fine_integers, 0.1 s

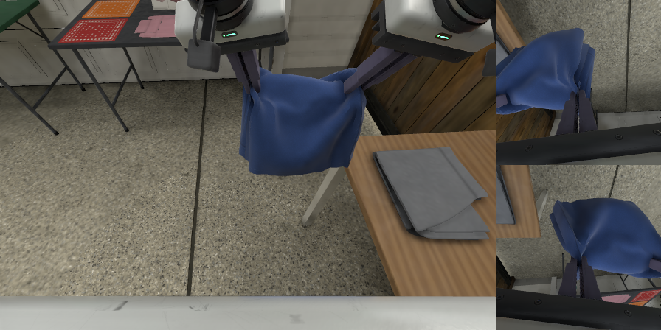R 491 -197 1116, 44 18 -88, -1 98 20, 6. L 496 -8 1115, 43 -20 -88, 7 98 -19, 4. Base. Head 0 55. Camera 142 0 1352, 58 0 -81, 0 -100 0
49096,-19741,111611,410,26782,2697,642,49640,-838,111542,403,26819,-2770,395,0,0,0,8,9519

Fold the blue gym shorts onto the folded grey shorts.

49123,-19750,111633,390,26782,2690,442,49695,-811,111579,378,26822,-2757,211,5789,1,-15,8,9526
